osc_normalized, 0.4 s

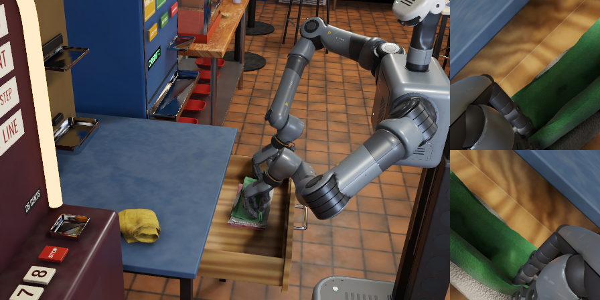R 451 -157 685, -13 0 -99, 99 4 -13, 1, tips 16 36 124, 24 53 126, 6 55 125, -13 48 121. L 460 39 682, -14 4 -99, -98 12 14, 0, tips 17 -35 124, 24 -52 125, 6 -52 124, -13 -48 121. Base. Camera 403 1497 1705, 10 -87 -48, -99 -14 3

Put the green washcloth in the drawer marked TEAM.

[-0.038, 0.000, -0.016, -0.012, 0.040, 0.000, 0.17, -0.023, -0.330, 0.088, 0.021, 0.260, 0.040, 0.000, 0.194, 0.021, -0.014, 0.149, 0.001, -0.038, 0.000, -0.015, -0.001, 0.027, 0.001, 0.14, -0.026, 0.317, 0.080, 0.026, -0.276, 0.041, 0.000, -0.199, 0.024, -0.014, -0.150, -0.001, 0.000, 0.000, 0.000]
